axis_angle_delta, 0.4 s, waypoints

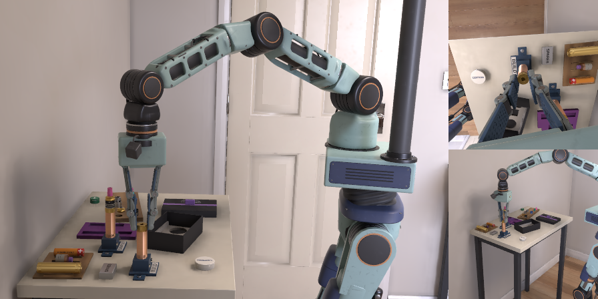R 473 488 116, 0 0 -100, 92 40 0, 22. Base. Camera 104 1507 498, 18 -96 -21, -98 -20 3

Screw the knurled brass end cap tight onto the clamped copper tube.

position: 0.0 0.0 -0.2; rotation: 0.00 0.00 -1.00 49.0; gripper: 0.0
base: 0.1 0.0 0.0
